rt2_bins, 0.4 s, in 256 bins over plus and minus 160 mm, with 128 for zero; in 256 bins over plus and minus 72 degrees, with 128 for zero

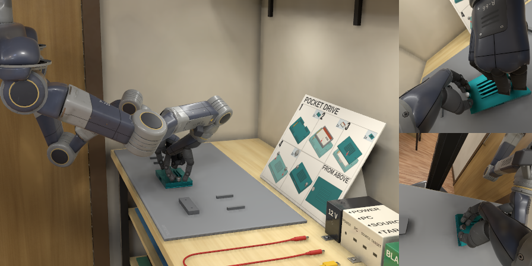R 503 -13 40, 0 0 -100, -84 54 0, 22, tips 15 28 124, 24 65 125, 6 66 125, -10 40 66, -21 39 59. L 500 107 42, 0 -1 -100, -99 -14 0, 22, tips 15 -28 125, 24 -65 126, 7 -65 125, -10 -40 66, -21 -39 60. Base. Camera 110 -1536 575, 28 93 -25, 96 -29 0

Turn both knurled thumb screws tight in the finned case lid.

0 128 128 129 128 128 134 197 128 128 128 128 128 128 128 128 128 128 128 128 128 128 128 128 128 129 128 128 134 196 128 128 128 128 128 128 128 128 128 128 128 128 128 128 128 128 128 128
